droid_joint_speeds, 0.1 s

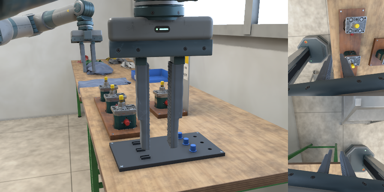R joints 97 81 -79 116 99 -105 -44, 453 -489 213, 0 1 -100, -99 17 0, 28. L joints 98 79 -84 127 -73 91 -35, 433 373 187, 1 -20 -98, 100 9 0, 28. Torso joints 721. Base. Camera 333 -836 368, 27 93 -25, 96 -28 -1

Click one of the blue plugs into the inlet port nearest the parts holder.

[0.00, 0.00, 0.00, 0.00, 0.00, 0.00, 0.00, 0.78, -0.09, -0.30, -0.12, 0.09, -0.26, -0.64, 0.90, 0.78, -0.001, 0.000, 0.000, 0.00]
